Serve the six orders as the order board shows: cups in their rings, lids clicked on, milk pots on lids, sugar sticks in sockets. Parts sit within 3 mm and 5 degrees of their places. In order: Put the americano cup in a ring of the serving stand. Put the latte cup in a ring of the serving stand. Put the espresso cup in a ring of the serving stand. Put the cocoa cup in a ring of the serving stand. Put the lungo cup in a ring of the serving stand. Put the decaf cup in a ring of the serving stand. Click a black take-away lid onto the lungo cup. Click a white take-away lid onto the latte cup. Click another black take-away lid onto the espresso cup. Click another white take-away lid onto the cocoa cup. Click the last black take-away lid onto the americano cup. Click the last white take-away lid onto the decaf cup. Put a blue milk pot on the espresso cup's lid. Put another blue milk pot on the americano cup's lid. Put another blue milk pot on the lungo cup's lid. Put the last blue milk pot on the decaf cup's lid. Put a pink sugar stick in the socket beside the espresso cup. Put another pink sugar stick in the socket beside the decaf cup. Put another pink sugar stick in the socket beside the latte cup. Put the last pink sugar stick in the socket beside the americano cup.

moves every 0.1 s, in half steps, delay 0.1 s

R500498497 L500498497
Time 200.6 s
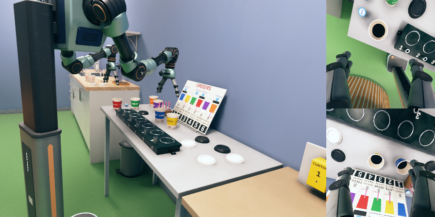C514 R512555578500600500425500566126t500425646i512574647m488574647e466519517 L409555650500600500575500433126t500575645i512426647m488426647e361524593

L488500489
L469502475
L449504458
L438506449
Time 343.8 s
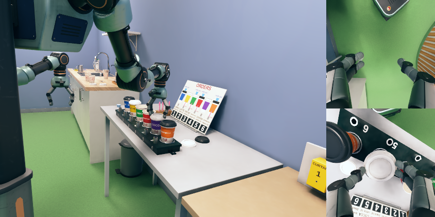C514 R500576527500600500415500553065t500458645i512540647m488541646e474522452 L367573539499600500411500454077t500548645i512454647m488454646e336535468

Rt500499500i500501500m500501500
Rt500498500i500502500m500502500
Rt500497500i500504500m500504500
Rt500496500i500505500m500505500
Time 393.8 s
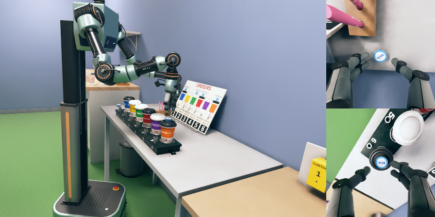C514 R513562501500600500534500594045t500468646i512531647m488531647e436526508 L531601675500600500453500588049t500533646i512468647m488468647e453526670

hold
L498498499
hold
hold
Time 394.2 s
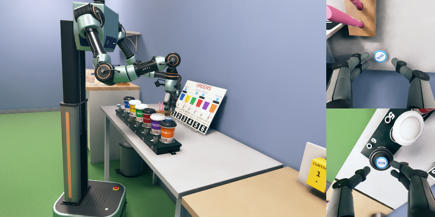C514 R513563501500600500534500594045t500468646i512531647m488531647e436526509 L531601675500600500453500588049t500533646i512468647m488468647e452526670

hold
L498514501
L499532502
L499538502
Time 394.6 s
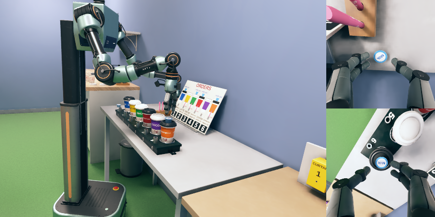C514 R513562501500600500534500594045t500468646i512531647m488531647e436526509 L531602675500600500453500588049t500533646i512468647m488468647e453526670

L501528502
L498516501
hold
hold
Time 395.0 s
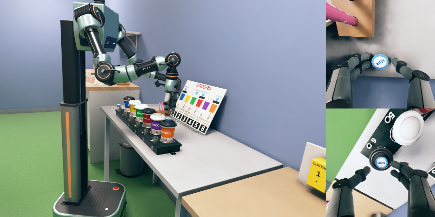C514 R513563501500600500534500594045t500468646i512531647m488531647e436526508 L531608675500600500453500588049t500533646i512468647m488468647e455524669

Lt500496500i500504500m500504500
Lt500488500i500512500m500512500
Lt500488500i500512500m500512500
Lt500488500i500512500m500512500
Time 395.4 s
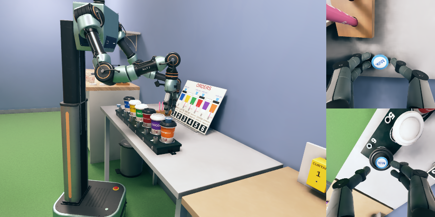C514 R513563501500600500534500594045t500468646i512531647m488531647e436526508 L531608675500600500453500588041t500529646i512471647m488471647e455524669

Lt500498500i500502500m500501500
Lt500496499i500503499m500503499
Lt500495498
Lt500494498i500505499m500505499
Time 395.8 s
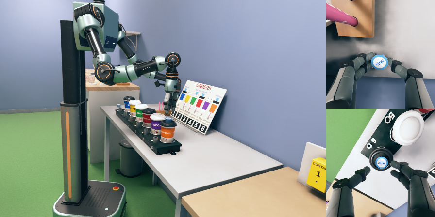C514 R513563501500600500534500594045t500468646i512531647m488531647e436526508 L531608675500600500453500588026t500521646i512479647m488479647e455524669

Li500505499
hold
hold
L498482501
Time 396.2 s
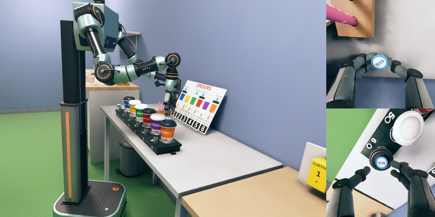C514 R513563501500600500534500594045t500468646i512531647m488531647e436526508 L531608675500600500453500588023t500520645i512480647m488480647e455524669

L498462501
L496430501
L494404500
L491382496
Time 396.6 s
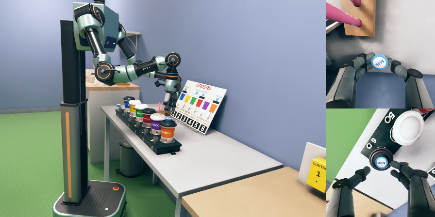C514 R513563501500600500534500594045t500468646i512531647m488531647e436526508 L531601676500600500453500588023t500520645i512480647m488480647e453526670

L486376493
L477378492
L467396486
L454426475
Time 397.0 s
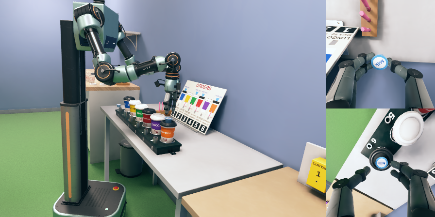C514 R513563501500600500534500594045t500468646i512531647m488531647e436526508 L528577674501600500453500588023t500520645i512480647m488480647e448528673

L446464461
L457488433
L476496411
L496498414
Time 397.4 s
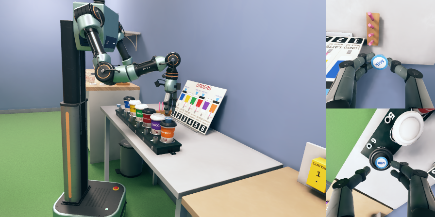C514 R513562501500600500534500594045t500468646i512531647m488531647e436526509 L520568668501600500453500588023t500520645i512480647m488480647e442532669

L506498430
L506498461
hold
hold
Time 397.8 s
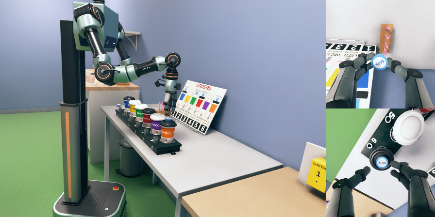C514 R513563501500600500534500594045t500468646i512531647m488531647e437526509 L520567652500600500453500588023t500520645i512480647m488480647e443532656

hold
hold
hold
B498498498
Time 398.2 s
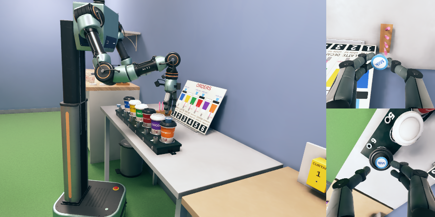C514 R513562501500600500534500594045t500468646i512531647m488531647e436526509 L519567652500600500453500588023t500520645i512480647m488480647e443532656

B493492492
B484483483
B476473474
B467465466
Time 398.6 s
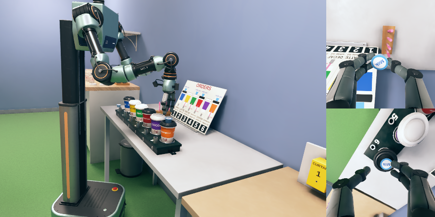C514 R509563497500600500537501593045t500468646i512531647m488531647e431526505 L519568647500600500455500589023t500520645i512480647m488480647e441532652

B461459459
B456455455
B454452452
L502500506 B452451450
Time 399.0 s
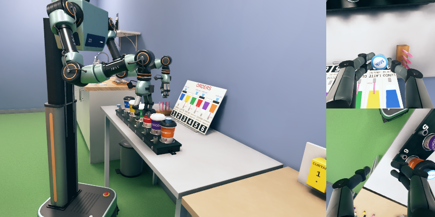C514 R479563468500600500547500588045t500468646i512531647m488531647e404526485 L505567616500600500465500594023t500520645i512480647m488480647e430532631

B455453452
B457455454
B460458457
B466465464
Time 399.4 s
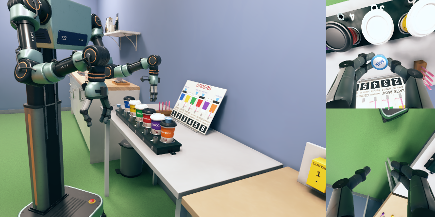C514 R439563438500600500559500581045t500468646i512531647m488531647e368526466 L486567581500600500479500598023t500520645i512480647m488480647e414532606

B474472472
B482480481
B490489490
hold
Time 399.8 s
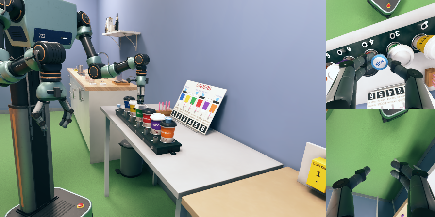C514 R414563423501600500565499576045t500468646i512531647m488531647e344526457 L472567562501600501487500599023t500520645i512480647m488480647e403532592

hold
hold
hold
hold
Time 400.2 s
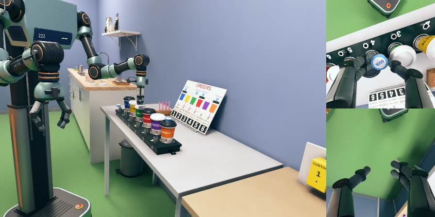C514 R412563423500600500566500575045t500468646i512531647m488531647e343526456 L472568561500600500488500599023t500520645i512480647m488480647e402532592

hold
hold
hold
hold
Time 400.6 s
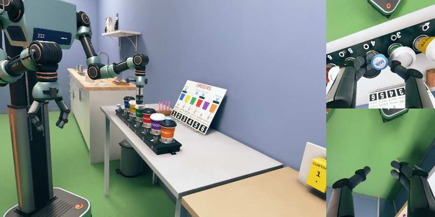C514 R411563422500600500566500575045t500468646i512531647m488531647e342526456 L471567560500600500488500599023t500520645i512480647m488480647e401532592

hold
L512488496
L528478487
L554482476
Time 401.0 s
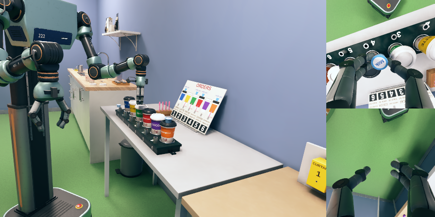C514 R411563422500600500566500575045t500468646i512531647m488531647e343526456 L472567560500600500488500599023t500520645i512480647m488480647e402532591

L571498468
L561514475
L537524486
L515518497
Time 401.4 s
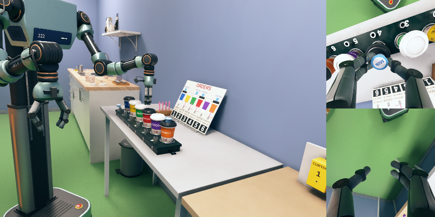C514 R411563422500600500566500575045t500468646i512531647m488531647e342526456 L484566555499600500488499599023t500520645i512480647m488480647e413524586

hold
hold
hold
L498510501t500497499i500504499m500503499
